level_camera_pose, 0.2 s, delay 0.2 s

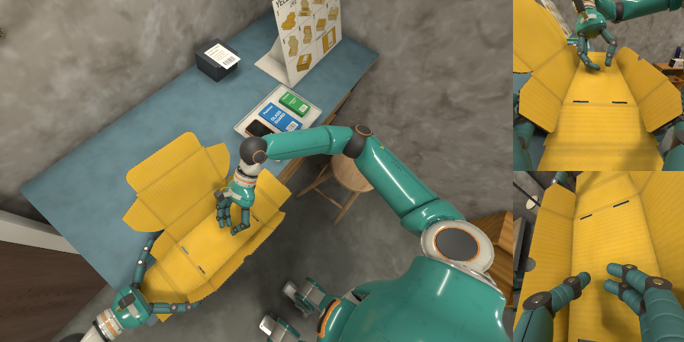R -4 674 140, -22 75 -63, -65 36 66, 18, tips 0 -19 145, 12 18 146, -12 13 145. L -134 668 23, 70 29 66, 69 0 -73, 126, tips 0 92 134, 12 -99 132, -12 -81 142. Base. Camera 1552, 10 90 42, 99 -11 0
R499669285478575437435536566018t500500500i500500500m500500500 L466667256570529566569500427126t500500500i500500500m500500500 B500500500

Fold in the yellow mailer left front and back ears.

R499670285479575437435537566028t500499500i500501500m500522506 L466666256t500493505i500508505m500510504
